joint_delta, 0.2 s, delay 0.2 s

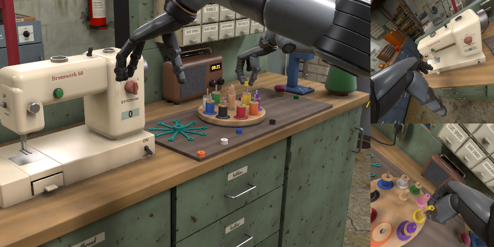R joints 28 69 -28 115 43 -75 57, 608 -328 121, 3 -1 -100, 97 -24 3, 12, tips 17 32 123, 25 61 124, 6 61 124, -13 42 56. L joints 74 108 -57 105 -88 70 -146, 529 355 295, 0 0 -100, -98 -21 0, 96, tips 17 13 122, 29 -106 123, 6 -107 125, -18 -107 121. Torso joints 640. Camera -10 1158 538, 47 -81 -34, -86 -50 1

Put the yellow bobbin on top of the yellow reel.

R492498482495483521510488t501511496i500496499m500493497r500500500 L499500499500499499501500 T501
